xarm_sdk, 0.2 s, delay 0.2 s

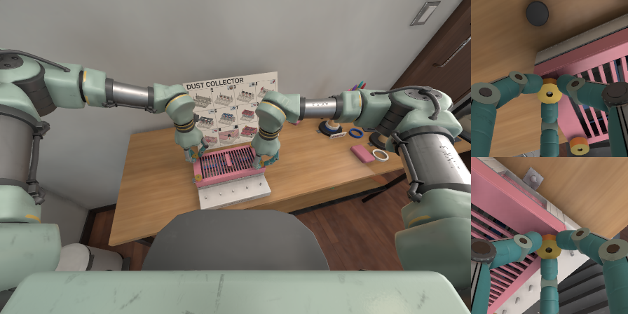R 453 -99 103, 0 0 -100, -92 -40 0, 17, tips 0 -17 145, 15 7 145, -15 8 145. L 489 159 102, 1 0 -100, 36 -93 1, 17, tips 0 17 145, 14 -8 145, -15 -8 145. Base. Head 0 52. Camera 104 0 589, 61 0 -79, 0 -100 0
right.set_servo_cartesian([453.2, -99.1, 103.1, -180.0, 0.1, -66.6])
right.set_gripper_position(105)
right.move_thumb(0.0, -16.7, 144.9)
right.move_index(14.8, 7.2, 145.2)
right.move_middle(-14.9, 8.2, 145.3)
left.set_servo_cartesian([488.9, 159.2, 101.6, 179.7, -0.4, 21.1])
left.set_gripper_position(103)
left.move_thumb(0.0, 16.6, 145.4)
left.move_index(14.3, -7.6, 145.1)
left.move_middle(-14.8, -8.5, 145.3)
base.move(0.0, 0.0, 0.0)
head.move(0.0, 51.9)

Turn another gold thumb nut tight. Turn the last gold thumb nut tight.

right.set_servo_cartesian([452.3, -98.0, 104.7, -180.1, 0.1, -131.6])
right.set_gripper_position(15)
right.move_thumb(0.0, 1.4, 134.9)
right.move_index(-11.9, -5.0, 127.3)
right.move_middle(9.3, -7.5, 127.3)
left.set_servo_cartesian([488.2, 159.2, 103.2, 180.3, -0.2, -43.8])
left.set_gripper_position(14)
left.move_thumb(0.0, -2.9, 134.4)
left.move_index(-11.6, 4.4, 128.1)
left.move_middle(10.4, 6.4, 127.5)
